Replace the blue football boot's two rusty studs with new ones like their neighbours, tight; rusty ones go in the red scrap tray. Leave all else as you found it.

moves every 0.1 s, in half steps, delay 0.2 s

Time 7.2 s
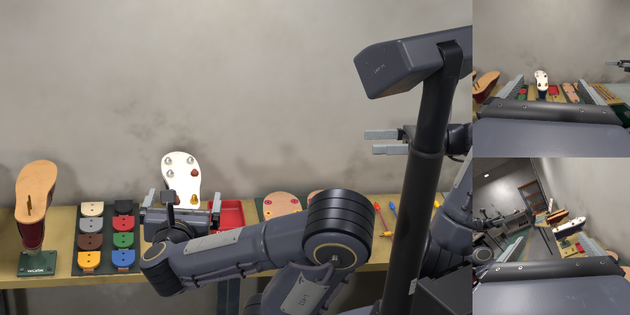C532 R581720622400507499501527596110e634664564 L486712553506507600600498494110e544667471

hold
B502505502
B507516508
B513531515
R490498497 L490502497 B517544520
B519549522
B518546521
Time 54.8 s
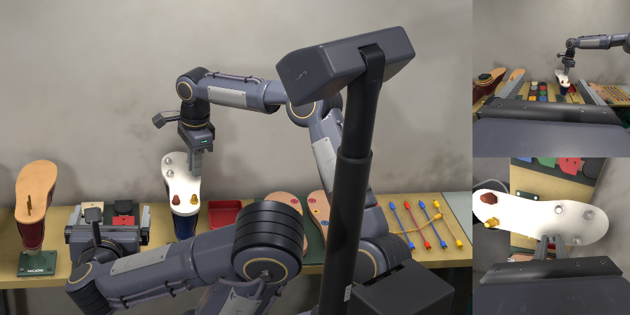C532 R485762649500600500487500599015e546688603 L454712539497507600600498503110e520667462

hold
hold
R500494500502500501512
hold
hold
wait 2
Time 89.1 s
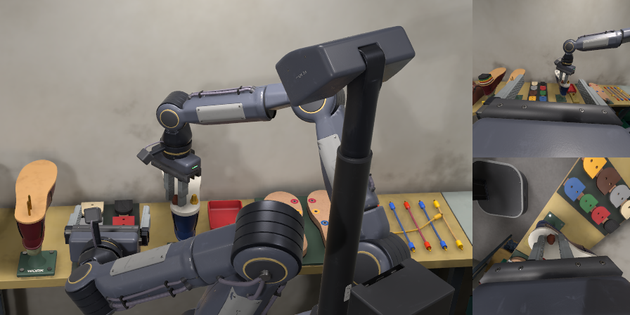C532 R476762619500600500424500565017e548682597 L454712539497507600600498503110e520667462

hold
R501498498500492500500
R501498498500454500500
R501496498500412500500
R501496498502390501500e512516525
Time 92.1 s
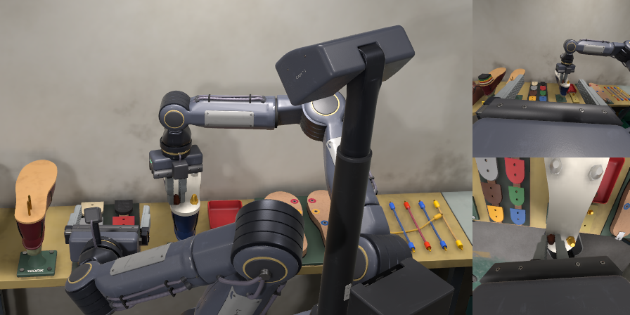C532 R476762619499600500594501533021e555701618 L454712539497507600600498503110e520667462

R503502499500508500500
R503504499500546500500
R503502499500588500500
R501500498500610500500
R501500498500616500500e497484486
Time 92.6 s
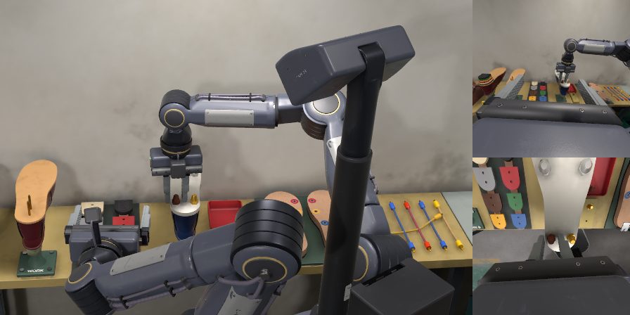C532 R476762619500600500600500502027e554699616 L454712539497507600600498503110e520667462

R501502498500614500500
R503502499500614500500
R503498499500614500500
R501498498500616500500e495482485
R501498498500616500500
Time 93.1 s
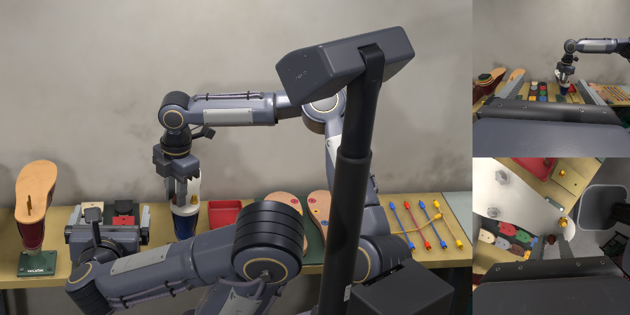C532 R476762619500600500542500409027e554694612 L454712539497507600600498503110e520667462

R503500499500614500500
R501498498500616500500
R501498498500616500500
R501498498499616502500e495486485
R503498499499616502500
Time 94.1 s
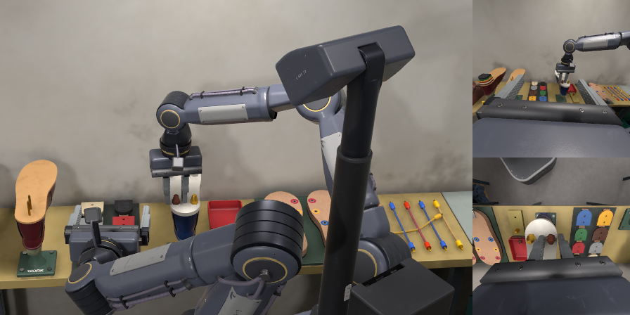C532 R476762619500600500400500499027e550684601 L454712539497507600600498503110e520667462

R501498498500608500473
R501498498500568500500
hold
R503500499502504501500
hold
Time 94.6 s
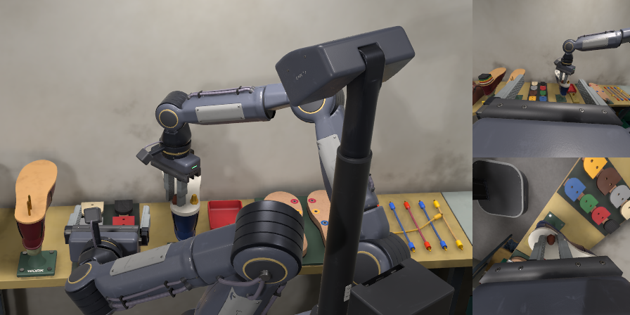C532 R476762619500600500424500565015e548682597 L454712539497507600600498503110e520667462

hold
R502498501500492500500
R502498501500452500500
R502496501502410501500
R502496501502390501500e514516526
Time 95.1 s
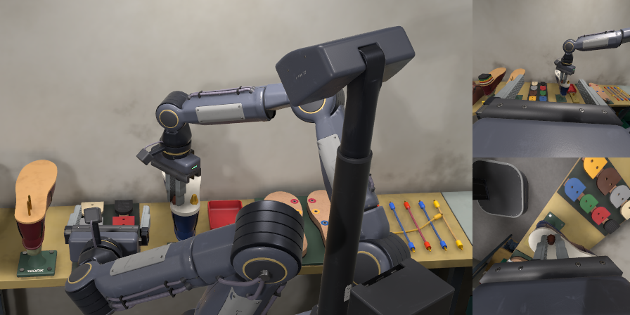C532 R476762619500600500416500554015e548682598 L454712539497507600600498503110e520667462

R502494501500386500500
R502494501500382500500
R500492500501382503500
R500492500501384503500
R500492500502382501500
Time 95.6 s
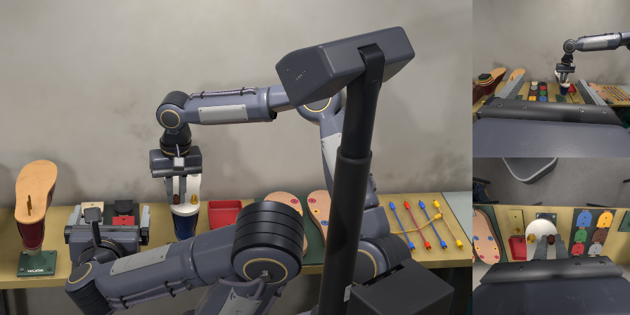C532 R476762619500600500410500457015e551686604 L454712539497507600600498503110e520667462

R500492500500384500500e508520524
R500492500500384500500e508522524
R500492500499382502500e509520523
R500492500501384503500e507518519
R500492500502384501500e505518518
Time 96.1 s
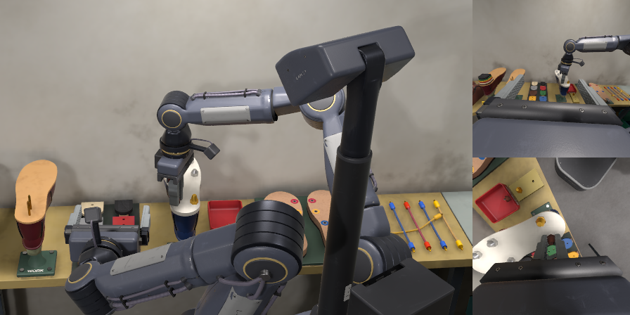C532 R476762619500600500494500400015e553691610 L454712539497507600600498503110e520667462

R500492500502384501500e503520517
R500492500500384500500e503520517
R501492498499386502500e503520517
R501492498499386502500e503520517
R501492498502382501500e502520516
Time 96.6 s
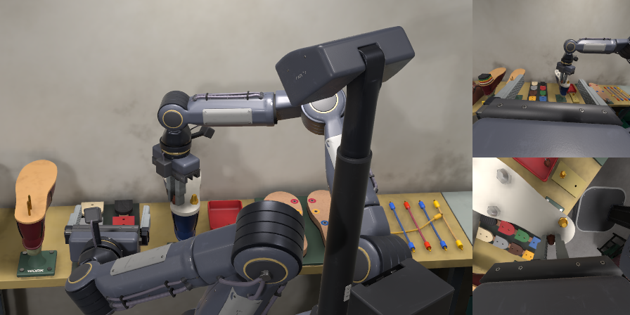C532 R476762619500600500583500444015e554697614 L454712539497507600600498503110e520667462

R501492498500386500500e500520514
R501492498500394500500e501520513
R501492498499432502500
R501492498499472502500
hold
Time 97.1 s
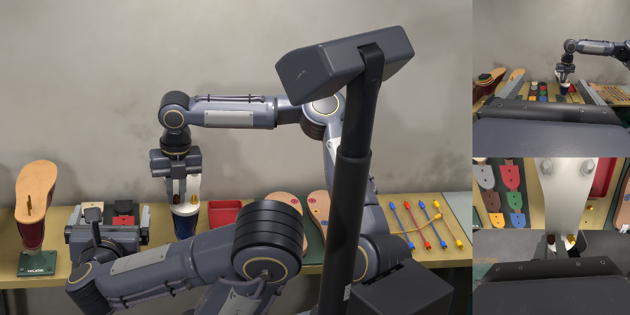C532 R476762619500600500594500534015e554702618 L454712539497507600600498503110e520667462

hold
R501492498500500500512
hold
hold
hold
R503502499500508500500
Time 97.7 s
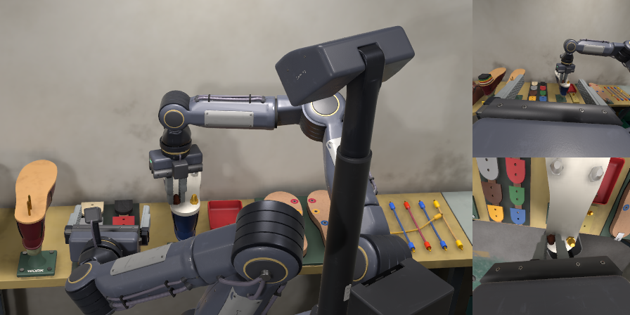C532 R476761619500600500594500535027e554702618 L454712539497507600600498503110e520667462

R503504499500546500500
R501502498500588500500
R502500497500612500500
R503502499500614500500e499482487
R501502498500616500500
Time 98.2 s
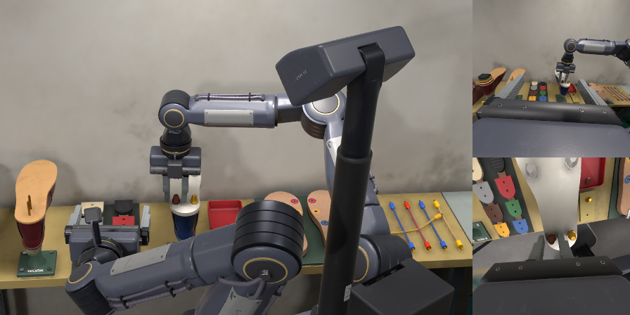C532 R476762619500600500596500472027e554698615 L454712539497507600600498503110e520667462

R501502498500614500500
R501498498500616500500
R503498499500616500500e497484486
R501498498500614500500
R503500499500616500500
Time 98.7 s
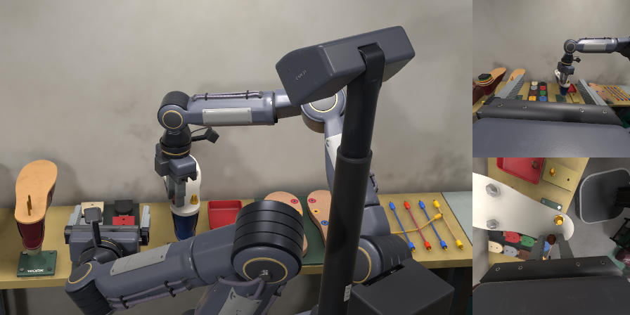C532 R476762619500600500534500406027e553693611 L454712539497507600600498503110e520667462

R501498498499616502500
R501498498499614502500
R501498498500616500500e495486482
R504498498500614500500
R503498499500614500500
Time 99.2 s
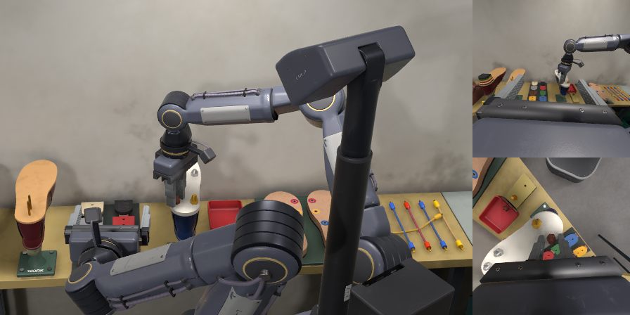C532 R476762619500600500435500424027e552688606 L454712539497507600600498503110e520667462

R501498498500616500500
R501498498500614500500
R501498498500616500500e492488483
R501498498500614500500
R503498499500608500473
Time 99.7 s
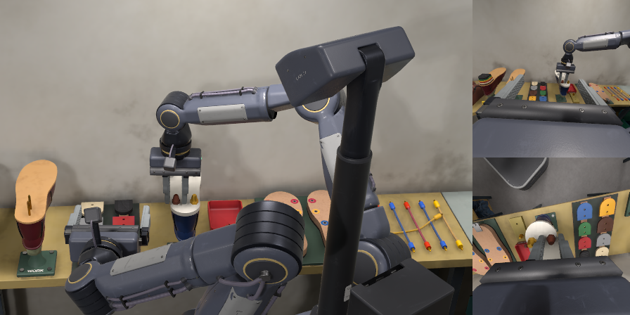C532 R476762619500600500402500518027e549684600 L454712539497507600600498503110e520667462

R503498499502568501500
hold
hold
hold
hold
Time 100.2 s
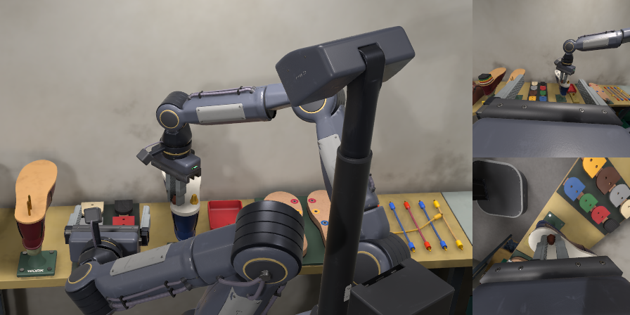C532 R476762619500600500423500564015e548682597 L454712539497507600600498503110e520667462

R501498498500492500500
R501498498500454500500
R501496498500412500500
R501496498500390500500
R501494498500386500500e511518527
R501494498500386500500
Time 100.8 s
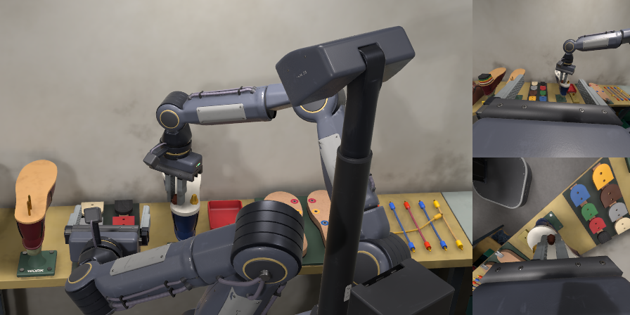C532 R476762619500600500403500526015e549684600 L454712539497507600600498503110e520667462

R501492498500384500500
R501492498500386500500
R501492498500386500500
R501492498500384500500e506520523
R501492498500384500500e505522525
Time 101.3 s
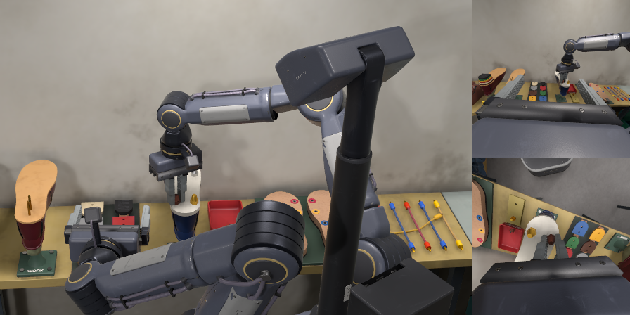C532 R476762619500600500428500430015e552688606 L454712539497507600600498503110e520667462

R501492498500382500500
R501492498500386500500
R501492498500384500500
R501492498500384500500
R501492498502386501500e504522519
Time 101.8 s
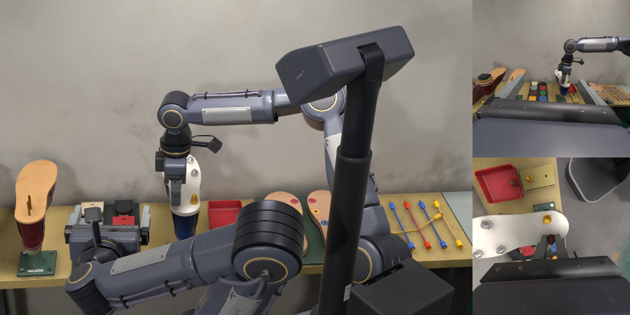C532 R476762619500600500526500403015e553693611 L454712539497507600600498503110e520667462

R501492498502386501500e504524519
R501492498500384500500e502524518
R501492498500384500500
R501492498499382502500
R501492498499390502500
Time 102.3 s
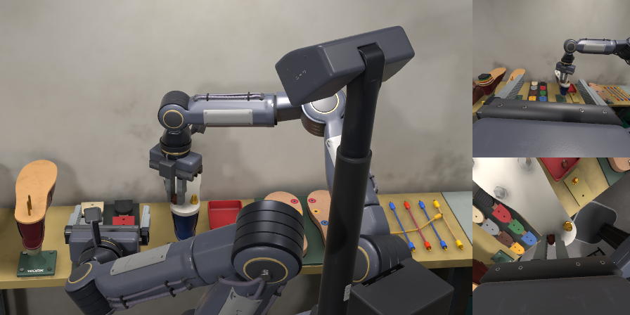C532 R476762619500600500599500483015e554699616 L454712539497507600600498503110e520667462

R501492498502430501500
hold
hold
hold
R501492498500500500512
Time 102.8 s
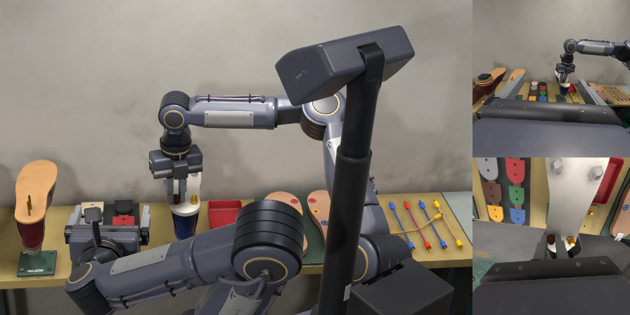C532 R476762619500600500594500535015e554701617 L454712539497507600600498503110e520667462

hold
hold
hold
R503500499
hold
R502502501500526500500
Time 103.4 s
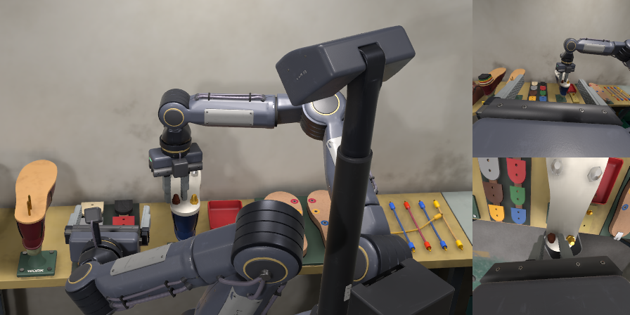C532 R476761619500600500594500535027e554701617 L454712539497507600600498503110e520667462

R501502498500570500500e501494496
R501500498500602500500
R503502499500612500500
R503500499500614500500
R502500497500616500500e499484487
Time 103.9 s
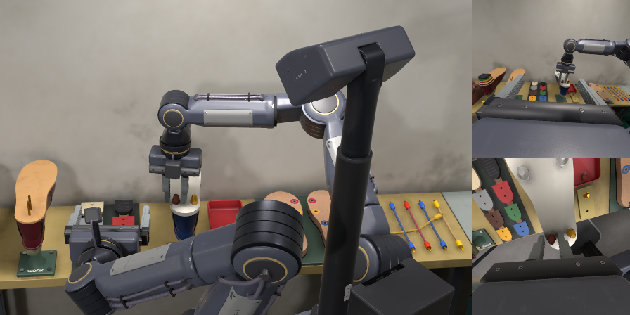C532 R476762619500600500596500473027e554698615 L454712539497507600600498503110e520667462

R501500498500614500500
R501500498500616500500
R501498498500616500500
R501498498500616500500
R503498499500616500500e497484483
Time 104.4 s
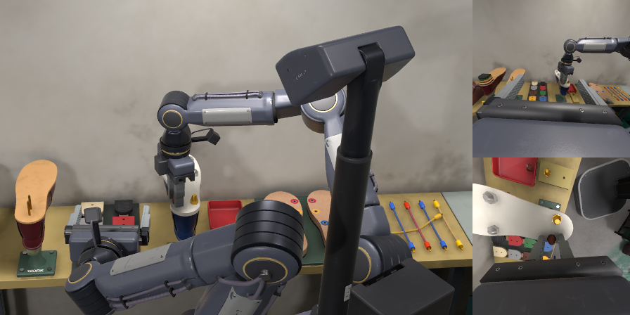C532 R476762619500600500513500401027e553693611 L454712539497507600600498503110e520667462

R503498499500614500500
R503498499500616500500
R501498498500614500500
R501498498500616500500e495484482
R501498498500616500500
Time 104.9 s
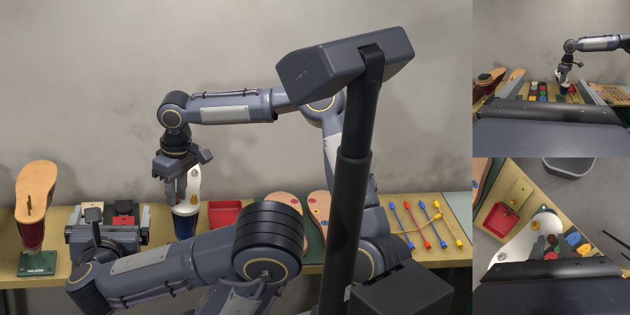C532 R476762619500600500428500430027e551688605 L454712539497507600600498503110e520667462

R501498498500614500500
R501498498500616500500
R503498499502616501500
R503498499502612501500e495488482
R503498499500590500473
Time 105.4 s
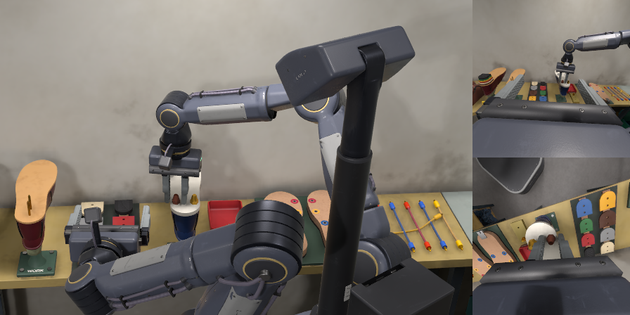C532 R476762619500600500404500528027e549683600 L454712539497507600600498503110e520667462

R501500498500546500500
hold
hold
hold
hold
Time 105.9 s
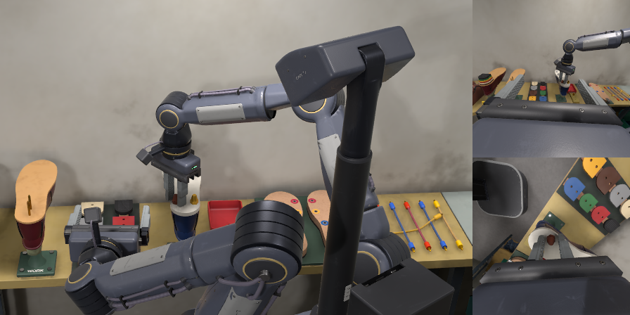C532 R476762619500600500423500564016e548682598 L454712539497507600600498503110e520667462

hold
hold
R502498501500474500500
R503496499500430500500
R502494501500396500500
R502494501500384500500
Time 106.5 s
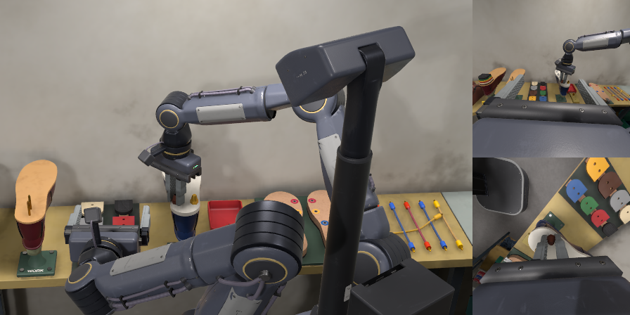C532 R476762619500600500406500535015e549683599 L454712539497507600600498503110e520667462

R500492500500386500500e512516525
R500492500500384500500
R500490500500384500500
R500490500502384501500
R500490500501386503500
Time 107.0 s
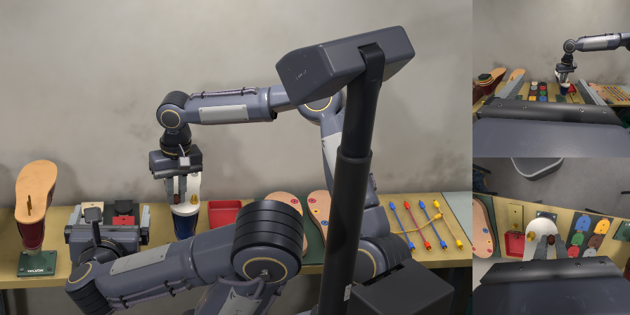C532 R476762619501600500417500444015e551687605 L454712539497507600600498503110e520667462

R500490500500384500500e509520523
R500490500500382500500e506522523
R500490500500382500500e506520520
R500490500502384501500e505520518
R500490500501384503500
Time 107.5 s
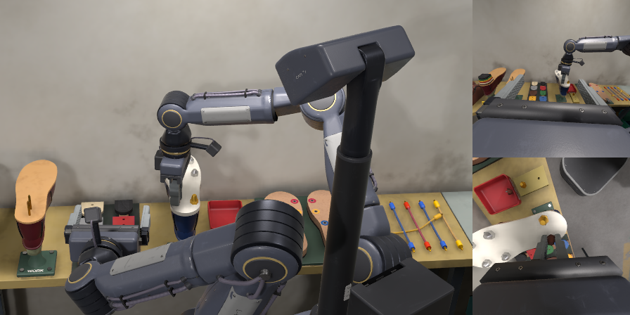C532 R476762619501600500509500400015e553692610 L454712539497507600600498503110e520667462

R500490500499384502500
R501490498500384500500
R501490498502382501500
R501492498501382503500e502522518
R501492498500380500500e502526518
